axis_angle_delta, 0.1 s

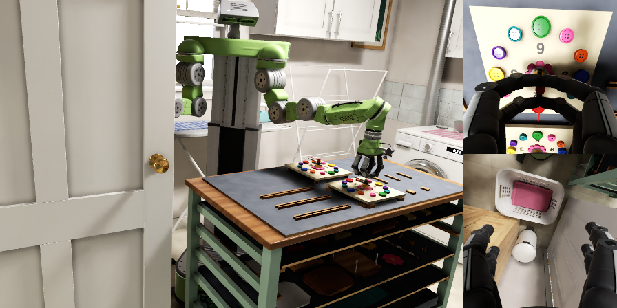R 477 -338 80, 0 0 -100, 49 87 0, 126, tips 18 -74 147, 18 74 147, -18 74 147, -18 -74 147. L 453 638 75, 0 0 -100, 71 -70 0, 0, tips 18 7 130, 18 -6 130, -18 -6 131, -18 7 131. Base. Camera 1900 460 522, -94 -22 -27, -24 97 6

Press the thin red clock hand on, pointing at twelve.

right position: -0.1 0.0 0.0; rotation: 0.92 0.36 -0.12 0.1; thumb: 0.0 0.0 0.0; index: 0.0 0.0 0.0; middle: 0.0 0.0 0.0; ring: 0.0 0.0 0.0
left position: -0.1 0.0 0.0; rotation: 0.50 -0.74 -0.46 0.4; thumb: 0.0 -1.1 -0.8; index: 0.0 1.9 -1.4; middle: 0.0 2.0 -1.5; ring: 0.0 -2.0 -1.5
base: 0.0 0.0 0.0
